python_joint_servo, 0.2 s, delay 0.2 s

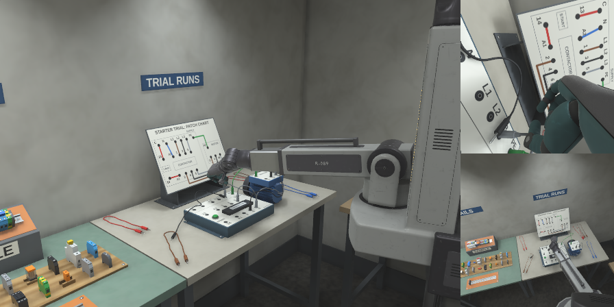R joints 6 83 102 -44 -43 14, 741 -182 113, 3 -58 -81, 98 -13 13, 2, tips 17 33 105, 19 63 105, 6 36 86, -8 31 75, -18 32 67. Torso joints 704. Base. Camera 34 1213 667, 41 -88 -26, -91 -42 -1
arm.servo_j([0.110, 1.443, 0.102, -0.772, -0.743, 0.242])
arm.gripper.move(0.002)
arm.move_thumb(0.017, 0.033, 0.105)
arm.move_index(0.019, 0.063, 0.105)
arm.move_middle(0.006, 0.036, 0.086)
arm.move_ring(-0.008, 0.031, 0.075)
arm.move_little(-0.018, 0.032, 0.067)
torso.move(0.704)
base.move(0.000, 0.000, 0.000)

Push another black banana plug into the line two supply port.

arm.servo_j([0.298, 1.513, 0.131, 0.146, -0.808, -0.787])
arm.move_thumb(0.017, 0.032, 0.104)
arm.move_index(0.018, 0.064, 0.104)
arm.move_middle(0.006, 0.037, 0.086)
arm.move_ring(-0.008, 0.031, 0.077)
arm.move_little(-0.018, 0.032, 0.069)
